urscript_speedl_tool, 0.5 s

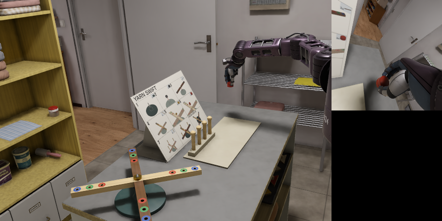R 281 462 1444, 0 100 0, -20 0 98, 24, tips 13 20 104, 20 57 105, 5 58 105, -8 36 47, -18 35 42. Base. Camera 666, -3 38 93, 100 7 0

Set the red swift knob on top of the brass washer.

speedl(in_tool([0.001, 0.000, -0.023, 0.00, 0.00, 0.00]), a=5)
rq_move(226)
set_thumb([0.000, 0.000, 0.000])
set_index([0.000, 0.000, 0.000])
set_middle([0.000, 0.000, 0.000])
set_ring([0.000, 0.000, 0.000])
set_little([0.000, 0.000, 0.000])
set_base([0.000, 0.000, 0.000])
